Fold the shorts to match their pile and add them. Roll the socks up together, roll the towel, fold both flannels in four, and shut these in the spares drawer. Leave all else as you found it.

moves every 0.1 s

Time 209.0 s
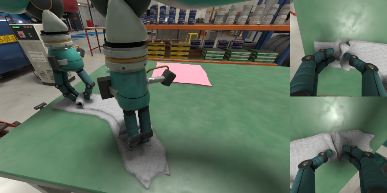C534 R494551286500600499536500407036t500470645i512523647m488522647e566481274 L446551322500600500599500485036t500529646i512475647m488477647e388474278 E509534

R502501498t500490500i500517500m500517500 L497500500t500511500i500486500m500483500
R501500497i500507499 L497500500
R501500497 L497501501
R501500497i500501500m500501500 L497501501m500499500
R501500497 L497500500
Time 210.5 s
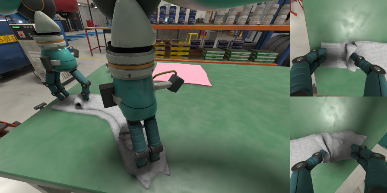C534 R496552281500600499536500407063t500459645i512539647m488539647e568481274 L441552322500600500599500485062t500540646i512461647m488461647e386474276 E509534

R501501498 L497501500
hold
R500500499
hold
hold
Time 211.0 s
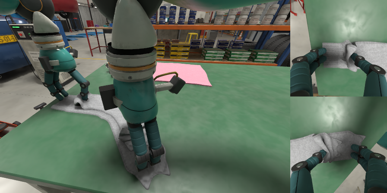C534 R496552281500600499536499407063t500459645i512539647m488539647e568481274 L440552322500600500599500485062t500540646i512461647m488461647e385474276 E509534

R500493500 L499493500
R500486499 L498486501
R500482499 L498481501
R501481499 L499481500
R502481500 L500480500
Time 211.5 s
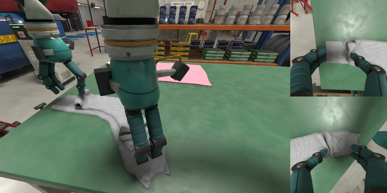C534 R496544280500600500536500407063t500459645i512539647m488539647e569477274 L439545323500600500599500485062t500540646i512461647m488461647e384470275 E509534

R502480500 L500480500
R502480500 L500480500
R504481501 L501480500
R507481502 L502479500
R510481503 L503479500
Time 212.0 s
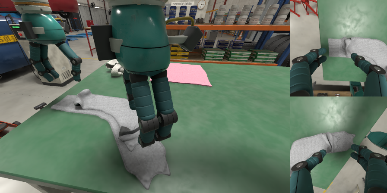C534 R498534281500600500536500407063t500459645i512539647m488539647e572471275 L440533322500600500599500485062t500540646i512461647m488461647e383465274 E509534

R512481504 L504480500
R514482504 L504480500e502489501
R515482505 L505481499e502489501
R516483506 L506482499
R518485507 L507483499
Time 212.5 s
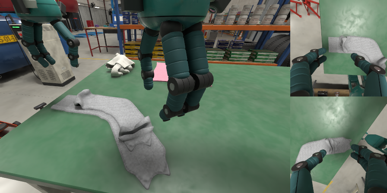C534 R506523283500600500536500407063t500459645i512539647m488539647e579465273 L442522322500600500599500485062t500540646i512461647m488461647e384460275 E509534

R519486507 L508483499
R519487507 L508485499
R519488507 L507487499
R518490507 L507489499
R515492506e512492494 L506490500
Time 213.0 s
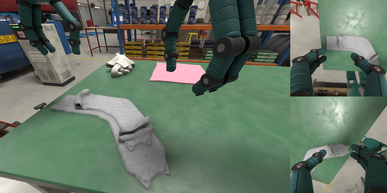C534 R517516287500600500536500407063t500459645i512539647m488539647e588461269 L446514321500600500599500485062t500540646i512461647m488461647e387457276 E509534

R509496504 L504494500
hold
R500500500 L500500500
hold
R499500500t500504500i500496500m500496500 L500500500t500496500i500504500m500504500
R493503500t500508500i500493500m500494500 L501504500t500488500i500512500m500512500
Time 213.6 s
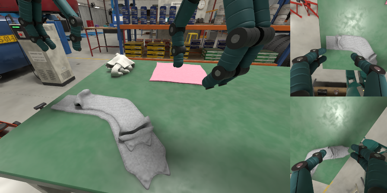C534 R519515288500600500536500407062t500460645i512539647m488539647e590460268 L447513321500600500599500485061t500540646i512461647m488462647e387457277 E509534

R487506500500499500500t500507499i500495499m500495499 L501508501t500494499i500505499m500504499
R484508501t500502500i500497500m500497500 L500510501t500498500i500502500m500502500
R483509502501498500500t500505500i500495500m500495500 L500510501t500498500i500501500m500502500
R483510501m500495500 L501512500t500489498i500509499m500509499
R483511501500498500500t500502500i500499500m500499500 L501513500t500497500i500503500m500503500
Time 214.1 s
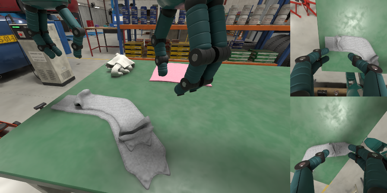C534 R510520288500600500539500408046t500468645i512531647m488531647e582463272 L448518322500600500599500485044t500531645i512469647m488470647e388459278 E509534

R483512501500498500500t500509498i500492499m500492499 L501514501t500497500i500503500m500503500
R483513501500498500500t500501500i500499500m500499500 L501514501t500490498i500508498m500508498
R483514501500498500500t500507499i500495499m500495499 L501515501t500497500i500503500m500503500
R484515501500498500500t500497501i500501500m500501500 L501516500t500502500i500500501m500500501
R486516501500498500500 L501517500i500497501m500496501
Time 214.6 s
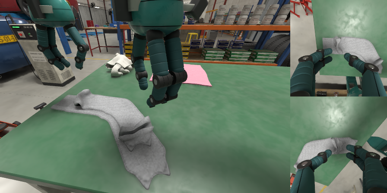C534 R501527289500600500542499409036t500474645i512527646m488527646e573467274 L448526322500600500599500485031t500524644i512476646m488476646e388463278 E509534

R488516501500498501500 L502517500t500504501
R488516501500497501500 L501517501i500499500m500499500
R490516501 L501518501
R492517501501498500500 L501518500
R493517500501498500500 L501518500
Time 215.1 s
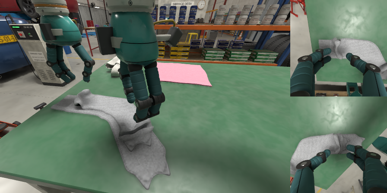C534 R495536290500600500546500411040t500471645i512528646m488528646e567473275 L449536322500600500599500485037t500528645i512474647m488473647e389468279 E509534

R495517500500498500500 L501517500
R497517500500498500500 L502517500
R498516501 L501517499
R499516501 L501517499e502504501
R499516500 L500516500
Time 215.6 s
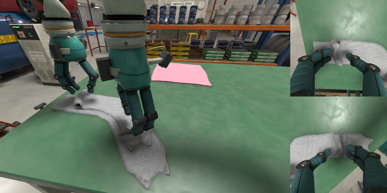C534 R493546290500600500548500412040t500471645i512528646m488528646e565478275 L450546322500600500599500485037t500528645i512474647m488473647e390472280 E509534

R499516500500499500500 L501515501
R500515501 L501515500
R500513501 L501513499
R500508500 L500508500
R500502500
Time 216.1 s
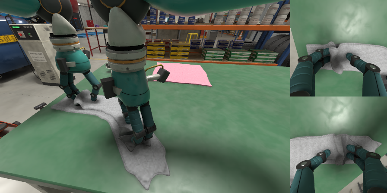C534 R493553290500600500549500413040t500471645i512528646m488528646e564482274 L450553322500600500599500485037t500528645i512474647m488473647e391475280 E509534

hold
Ri500501501m500501501 Lt500501500
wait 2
R501501499t500490500i500510500m500510500 L498500500t500510500i500490500m500491500
R502501498t500479500i500522500m500521500 L497500500t500521500i500479500m500480500
R502501497t500467498i500533498m500533498 L497501500t500532499i500471499m500468498
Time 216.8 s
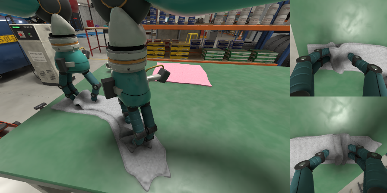C534 R493553290500600500549500413054t500463645i512535647m488535647e565482274 L449553322500600500599500485051t500535645i512466647m488467647e391475280 E509534

R502501497t500465496i500538496m500537496e502497501 L497501501t500532497m500467496
R502501497t500470495i500531495m500531495 L497500501t500526496i500482498m500473495
R501500497t500481496i500522495m500506500 L497500501i500489498m500482496
R502499497i500511497m500493502 L497500501t500507498i500494499m500501501
R502500497t500508503i500491503m500488503 L497500500t500491502i500502501m500511503
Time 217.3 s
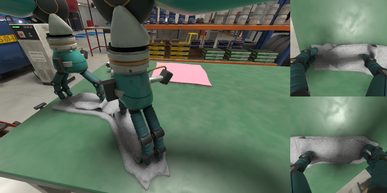C534 R494553288500600500549500413126t500425641i512576642m488566645e566481274 L448553323500600500599500485116t500570642i512440645m488432643e390475279 E509534

R501500497t500520505i500488505m500495502 L497500500t500487503i500505501m500514503
R501500497t500527505i500483506m500495502 L497500500t500487503i500506501m500509502
R502500498t500529502i500482504m500489502 L497500501i500504501
R502501497t500530499i500478503m500481502 L497500501t500495501m500502501
R502501497t500523498 L497500500
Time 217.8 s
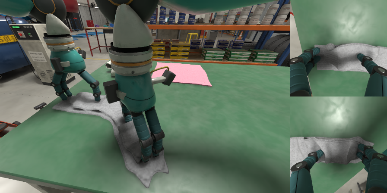C534 R495553287500600500549500413079t500457646i512553649m488552648e567481274 L446553323500600500599500485094t500556645i512446646m488445646e389475279 E509534

R502501497t500513499m500491501 L497500500
R502501497t500502500i500497500m500499500 L497500501t500498500
R502501497t500495501i500501499m500503499 L497500501
R502501497t500494500i500503498m500504498 L497501500
R502501497t500503499i500495498m500495498 L497501500
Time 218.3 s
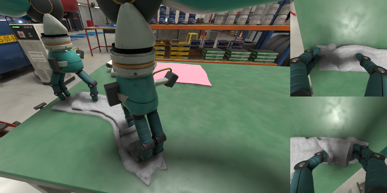C534 R496553285500600500549500413064t500464646i512546648m488545648e568481274 L444553323500600500599500485091t500554645i512446647m488446647e388474278 E509534

R502501497t500504499i500496498m500495498 L497500501
Rt500503500i500497499m500497499 L497500501
R501500499t500503500i500498500m500498500
L499500500
Rt500502500i500499500
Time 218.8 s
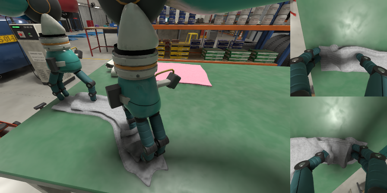C534 R497553284500600500549500413057t500467645i512541647m488540647e569481274 L443553323500600500599500485091t500554645i512446647m488446647e388474278 E509534

Rm500499500 Lt500500501
Ri500499500
hold
R499500500 Lt500496500i500504500m500504500
R498495502t500498500i500501500 L500495500t500495500m500505500
R496490504t500493500m500502500 L499490500i500505500
R496486506t500489500i500502500m500503500 L499486501m500503500
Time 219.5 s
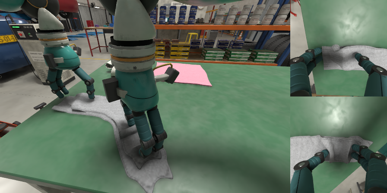C534 R496550285500600500549500413060t500464645i512541647m488541647e568480274 L443550323500600500599500485083t500551646i512450647m488450647e387473277 E509534

R497485506i500502500 L499485500m500502500
R498484506 L499484500t500501500m500502500
R499484506 L500484500t500494500i500506500m500507500
R501483506 L500483500t500499500i500502500m500502500
R503482505 L500482500t500493500i500506500m500505500
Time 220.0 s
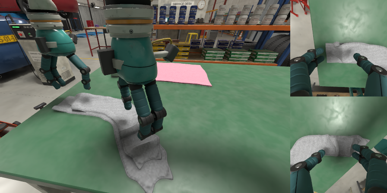C534 R495540288500600500549500413069t500456645i512542647m488543647e567475275 L443540323500600500599500485076t500548646i512454647m488455647e386469277 E509534

R505483504 L501482499t500502499i500498500m500497500
R507483505 L502483499
R509483504 L501483499
R511483504 L501483499
R512484503 L502484499
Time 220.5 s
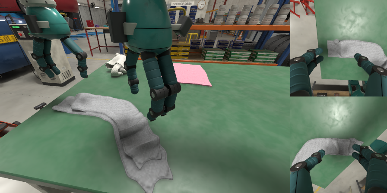C534 R500531291500600500549500413069t500456645i512543647m488543647e572470275 L444531322500600500599500485079t500549645i512453647m488453647e385464276 E509534

R513485502 L502485499
R514486502 L502486499
R514487502 L502487498
R514488501 L502489498
R513490500 L502490499
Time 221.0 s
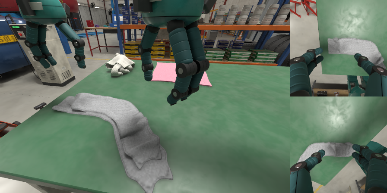C534 R508523291500600500549500413069t500456645i512543647m488543647e579465273 L445524322500600500599500485079t500549645i512453647m488453647e385461276 E509534

R508494500 L502494500
L501498500
hold
hold
L496505500t500490500i500508500m500508500
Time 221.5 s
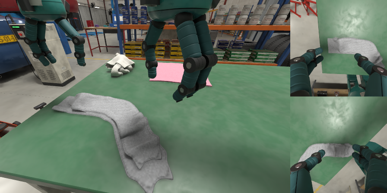C534 R509522291500600500549500413069t500456645i512543647m488543647e581464272 L445523322500600500599500485079t500549645i512453647m488453647e386461276 E509534

L493510500500500499500t500496500i500502500m500502500
L491512500t500489500i500508500m500508500
L490513500500500499500t500496500
L490515500500500499500t500496500
L491515500500500499500t500497500i500505500m500505500
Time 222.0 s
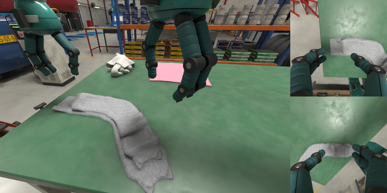C534 R509522291500600500549500413069t500456645i512543647m488543647e581464272 L440530322502600500599498485062t500540645i512461647m488461647e383463274 E509534

L491516500500500499500t500492499i500506499m500506499
L492517500500500499500t500498500i500503500m500503500e496502496
L493518500500500499500t500493499i500505499m500505499
L495517500500500498500t500502500i500499500m500499500
L497518499
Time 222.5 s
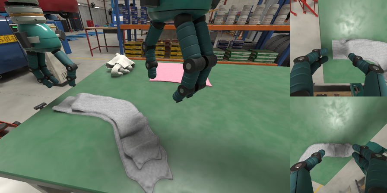C534 R509523291500600500549500413069t500456645i512543647m488543647e581465272 L436540322504600499599496485051t500534645i512466646m488466646e380466272 E509534

L498518500t500504501
L499518500t500502501
L500517500
L501516500
L500516500
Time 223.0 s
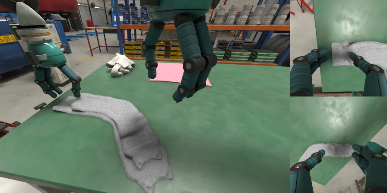C534 R509523291500600500549500413069t500456645i512543647m488543647e581465272 L436549322504600499599496485056t500537646i512464646m488464646e381471272 E509534

L500514500
L500511500
L500507499
hold
hold
L500502500500500500500
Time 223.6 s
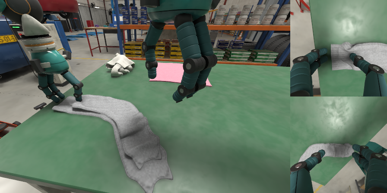C534 R509523291500600500549500413069t500456645i512543647m488543647e581465272 L436553322505600500599495485056t500537646i512464646m488464646e381473272 E509534

Lt500495500i500505500m500505500
L501501500
L502501500t500495500
L502501500t500495500i500505500m500504500
L502502499t500495500i500505500m500504500
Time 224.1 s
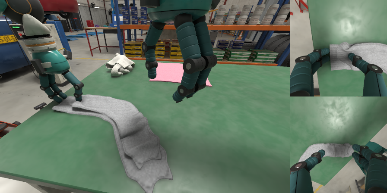C534 R509523291500600500549500413069t500456645i512543647m488543647e580465272 L437553322505600500599495485046t500533646i512470646m488469646e382473273 E509534

L502502499t500495500m500504500
L502502500t500495500i500504500m500504500
L502502500t500495500i500504500m500504500
L502502499t500495500i500504500m500504500
L502502499t500495500i500504500m500504500
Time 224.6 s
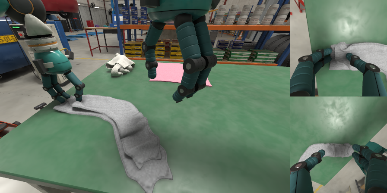C534 R509523291500600500549500413069t500456645i512543647m488543647e580465272 L438553321505600500599495485034t500527645i512476646m488475646e382473273 E509534

L502502500t500495500i500504500m500504500
L502502500t500495500i500504500m500504500
L502502500t500495500i500504500m500504500
L502502499t500496500i500504500m500504500
L502502499t500496500i500504500m500504500
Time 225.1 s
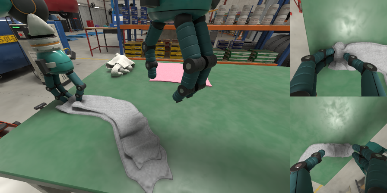C534 R509523291500600500549500413069t500456645i512543647m488543647e580465272 L440553321505600500599495485023t500521645i512481646m488480646e383474274 E509534

L502502499t500496500i500504500m500504500
L502502499t500496500i500504500m500504500
L502502500t500496500i500504500m500504500
L502502500t500496500i500504500m500504500
L502502499i500504500m500504500
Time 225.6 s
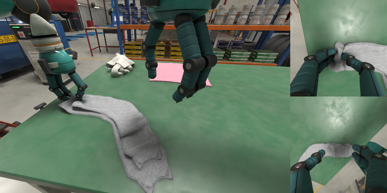C534 R509523291500600500549500413069t500456645i512543647m488543647e580465272 L441553321505600500599495485012t500515645i512486646m488485646e384474275 E509534

Lt500497501i500505500m500504500
L500502500t500497501i500505500m500504500
Lt500497501i500505500m500504500
Lt500496500i500505500m500505500
Lt500495500i500505500m500505500
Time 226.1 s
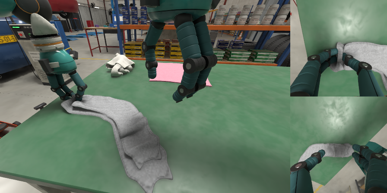C534 R509523291500600500549500413069t500456645i512543647m488543647e580465272 L442553321505600500599495485003t500511646i512491647m488490647e384474275 E509534

Lt500499500i500506500m500505500
Li500507500m500506500
Lt500500499i500507499m500507499
Li500507499m500507499
Lt500494498i500507497m500506497
Lt500485494i500513493m500511494
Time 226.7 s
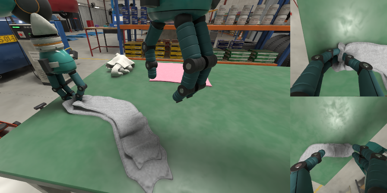C534 R509523291500600500549500413069t500456645i512543647m488543647e581465272 L442553321505600500599495485001t500513646i512496648m488494648e384474275 E509534

Lt500477489i500518490m500517491
Lt500476487i500519489m500518490
hold
hold
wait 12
R507500500500502500500 L500501499500500502500
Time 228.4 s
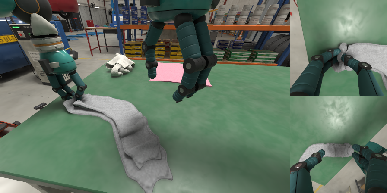C534 R509523291500600500549500413069t500456645i512543647m488543647e581465272 L442553321505600500599495485000t500510645i512497647m488496646e384474275 E509534

R515499500500504501500 L501500499500500505500
R518498500500504501500 L502498499500500506500
R518497500500504501500e517495493 L502497499501500507500
R519497500500504501500 L502497499501500507500
R520497500499504500500 L502497499501500507500
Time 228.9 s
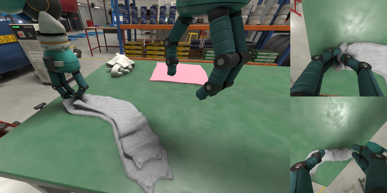C534 R520521291498600500542501409069t500456645i512543647m488543647e590463268 L442551321493600501599507485000t500510645i512497647m488496646e388473278 E509534

R521497500499505500500 L502497500501500507500
R522497499500505501500 L503496500500500508500
R522498499500505501500 L503496500500500508500
R522497500500506501500 L503497499501500508500
R522497500500506501500 L503497499501500509500
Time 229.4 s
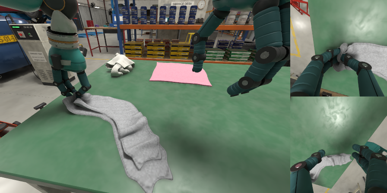C534 R532519291497600501532502405069t500456645i512543647m488543647e601462262 L443549320478597503596522486000t500510645i512497647m488496646e393473282 E509534

R522497499499506501500 L503497499501500509500
R522497498499506501500 L503497500501500508500
R522497498500506501500 L503498499501500509500
R521498498500505501500 L504498499501500510500
R521497499500505501500 L504498500501500511500
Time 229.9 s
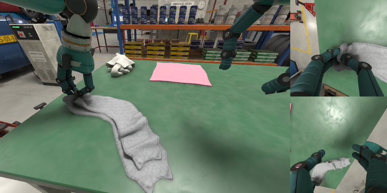C534 R544518290495600501522502402069t500456645i512543647m488543647e611461254 L445548320461592505591539486000t500510645i512497647m488496646e402473286 E509534

R521497499499506502500e516494483 L504498499501500512500
R521497498499506502500 L504499499502500513500
R521497498500506502500 L505499499502500513500e525500509
R520497497499506503500 L505500499501500513500e528496510
R520497498499506503500 L505499499501500513500e530493509
